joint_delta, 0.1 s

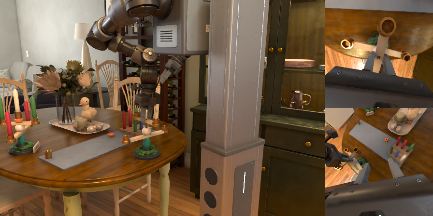R joints 63 40 -79 127 -53 -29 -89, 443 -77 327, 27 58 -76, 91 -42 0, 53. L joints 76 2 -126 122 -70 -37 35, 309 102 176, 13 1 -99, 9 -100 0, 23. Torso joints 907. Base. Camera -740 749 525, 79 -56 -23, -58 -82 0

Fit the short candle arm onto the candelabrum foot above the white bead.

R500500500500500500500500 L479507494473517486466490 B500500500
